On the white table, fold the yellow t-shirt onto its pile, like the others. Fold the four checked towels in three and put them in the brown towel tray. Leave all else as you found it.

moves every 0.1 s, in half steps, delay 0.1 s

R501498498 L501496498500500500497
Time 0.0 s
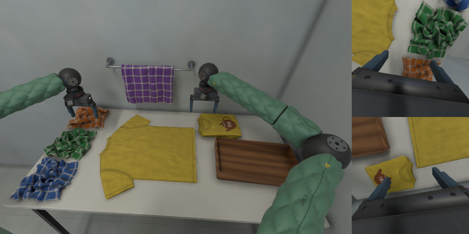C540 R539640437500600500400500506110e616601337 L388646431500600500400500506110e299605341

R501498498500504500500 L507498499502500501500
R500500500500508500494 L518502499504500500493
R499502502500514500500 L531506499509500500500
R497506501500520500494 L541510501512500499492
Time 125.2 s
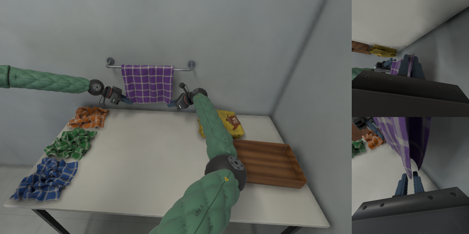C540 R494655473426554540544493590016e538610323 L438654477578559523475495597012e296572401

R502496496500500500492 L500496496500500500488
R502496496500500500492
R500496496500500500495
hold
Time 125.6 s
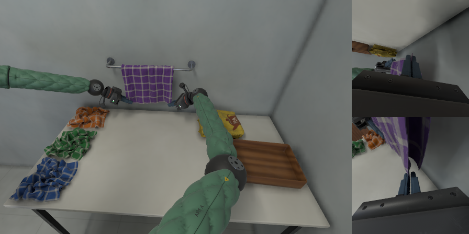C540 R494655473426554540544494590002e538610323 L438654477578559523475495597002e295572401

hold
hold
hold
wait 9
R502492486 L500492485499500502500
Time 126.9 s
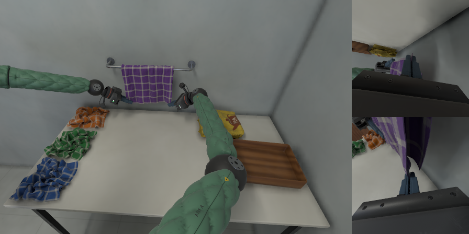C540 R494655473426554540544494590002e538610323 L438654477578559523475495597002e295572401

R501488474497498497500 L500490471497502503500
R501484459495496496500 L500484456497502503500
R498478451495494496500 L498480446496504505500
R503474440493494497500 L498476436494506504500
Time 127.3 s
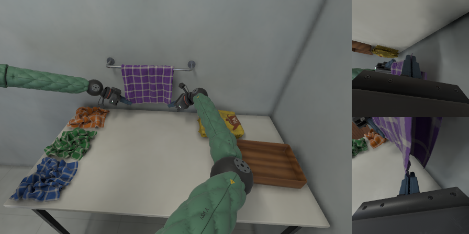C540 R494654468427556538543494590002e543609320 L438653472577560521476497597002e294569400

R500470432491492496500 L498470427494506504500
R499468428492492494500 L496470426493506506500
R501464428492492494500e533474480 L496466426492506508500e496466498
R501460428489492495500 L498462427490506507500e499466497
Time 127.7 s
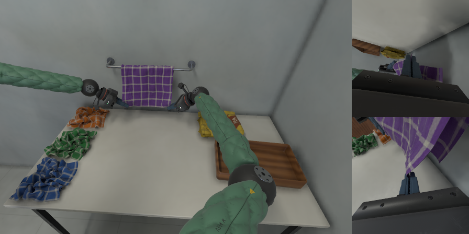C540 R494648455427561532538498592002e554606311 L436648458576563516479500598002e289564398

R501458430489490495500e526474481 L499458429490506507500e495476498
R501460428489490495500e523472484 L497460429490508507500e489488495
R501452430491492496500 L497454429493508506500e492484494
R500464426492492494500 L496464426493506506500e494490495
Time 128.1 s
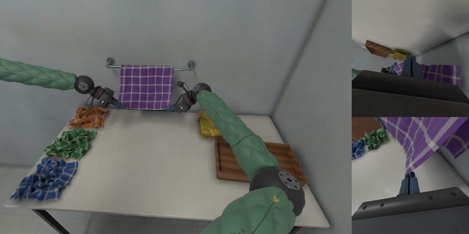C540 R494640440428566523533503594002e563598304 L436640444573567508484505599002e285555395

R502464426492492494500 L498462425493506506500e494488495
R503468425489492495500 L499468423491506505500e499488497
R502478422489492495500 L498480420491508505500e496494498
R504480418489490495500 L499482419490508507500e502494501
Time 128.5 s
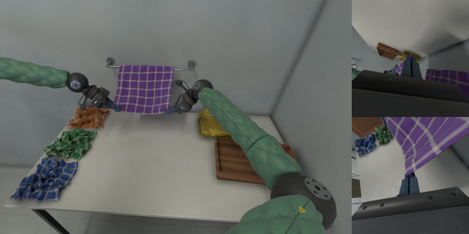C540 R493633425430570515528508596002e571593296 L434633428571571502487510599002e281551392

R504482418492490494500 L502482418490508507500e507490503
R504488418492492494500 L503486420491506505500
R505486419489492495500 L504486418493506506500
R507492420489490495500 L504492418492508508500
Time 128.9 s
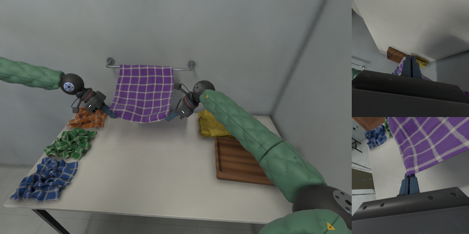C540 R494630408433574506523513596002e577589286 L434630412568573494492516598002e279549391

R508496418490490493500 L506498417490508507500
R514510421490492493500 L509512421490508507500e529496519
R517526429489492495500 L513526427491506505500e533508524
R518540436491492496500 L517538433493506506500e536530527
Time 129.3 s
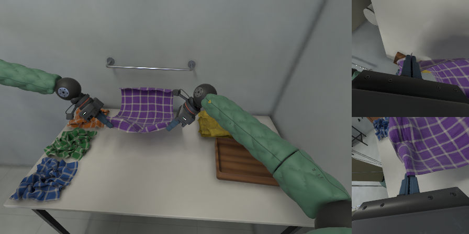C540 R495630391436577496518519596002e582587277 L435630395564576486496521598002e280548392

R518550440492492494500 L518548440494506504500
R518552445492494494500 L520552445494506504500
R520552445493494497500e504516480 L520552445494506504500
R520554445493494497500e504514480 L518554445493504506500
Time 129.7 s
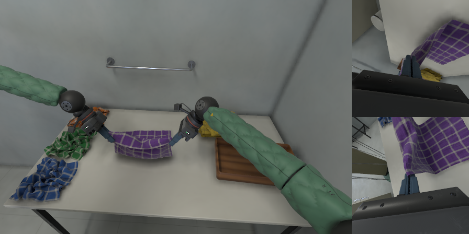C540 R499640379439579488514525596002e585589270 L438640382560577480499526597002e287553396

R520554445494494495500 L516554444493504506500
R518552445494494495500 L516552444494504504500
R516552444494494495500 L514554443494504504500
R516552446494494495500 L514552445497504503500e545548522
